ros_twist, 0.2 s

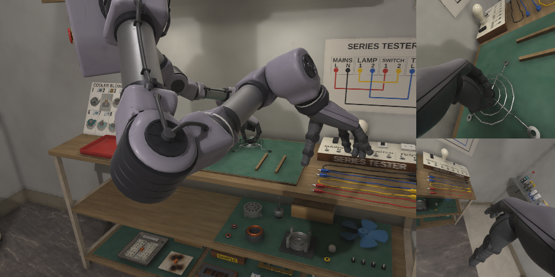R 380 -360 334, 0 0 -100, 100 0 0, 96, tips 15 -12 123, 26 105 124, 5 106 125, -16 106 122, -40 102 103. L 562 411 48, 0 0 -100, -97 26 0, 23, tips 14 -26 124, 22 -65 126, 5 -65 125, -12 -41 57, -27 -39 52. Base. Camera -62 -904 667, 28 88 -38, 94 -33 -8

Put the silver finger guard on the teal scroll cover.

right_twist: {linear: {x: 0.000, y: 0.000, z: 0.000}, angular: {x: 0.00, y: 0.00, z: 0.00}}
right_gripper: {position: 0.096}
right_thumb: {thumb_x: 0.000, thumb_y: 0.000, thumb_z: 0.000}
right_index: {index_x: 0.000, index_y: 0.000, index_z: 0.000}
right_middle: {middle_x: 0.000, middle_y: 0.000, middle_z: 0.000}
right_ring: {ring_x: 0.000, ring_y: 0.000, ring_z: 0.000}
right_little: {little_x: 0.000, little_y: 0.000, little_z: 0.000}
left_twist: {linear: {x: -0.001, y: 0.004, z: 0.082}, angular: {x: 0.00, y: 0.00, z: 0.00}}
left_gripper: {position: 0.009}
left_thumb: {thumb_x: 0.000, thumb_y: 0.000, thumb_z: 0.000}
left_index: {index_x: 0.000, index_y: 0.000, index_z: 0.000}
left_middle: {middle_x: 0.000, middle_y: 0.000, middle_z: 0.000}
left_ring: {ring_x: -0.001, ring_y: -0.005, ring_z: -0.004}
left_little: {little_x: -0.001, little_y: -0.005, little_z: -0.003}
cmd_vel: {linear: {x: 0.000, y: 0.000}, angular: {z: 0.00}}
